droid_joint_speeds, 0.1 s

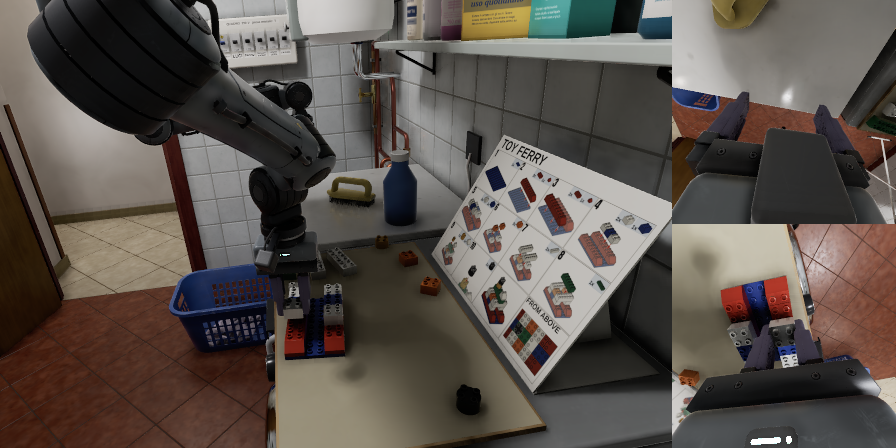R joints 25 64 -78 120 -54 -44 47, 210 -279 73, 0 0 -100, -99 16 0, 30. L joints -24 0 2 124 2 -100 -4, 294 260 137, 0 0 -100, 0 -100 0, 94. Torso joints 643. Base. Camera 205 -878 474, 13 91 -40, 98 -17 -7

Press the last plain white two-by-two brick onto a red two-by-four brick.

[-0.05, -0.07, -0.03, -0.11, 0.14, -0.02, -0.12, 1.00, 0.00, 0.00, 0.00, 0.00, 0.00, 0.00, 0.00, 0.00, 0.000, 0.000, 0.000, 0.00]
